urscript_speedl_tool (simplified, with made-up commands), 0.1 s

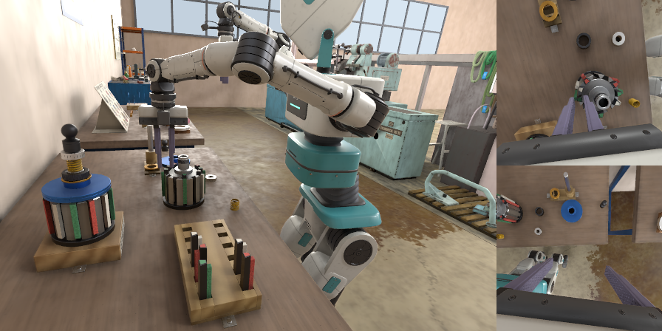R -98 70 1265, 0 100 0, -15 0 99, 128. L -228 291 803, 0 100 0, 97 0 26, 22. Base. Camera 419, 2 33 94, 100 -6 0

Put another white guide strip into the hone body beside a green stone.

right: speedl(in_tool([0.000, 0.000, 0.000, 0.00, 0.00, 0.00]), a=5)
right: rq_move(0)
left: speedl(in_tool([-0.079, -0.030, -0.036, 0.00, 0.00, 0.00]), a=5)
left: rq_move(202)
set_base([0.000, 0.000, 0.00])
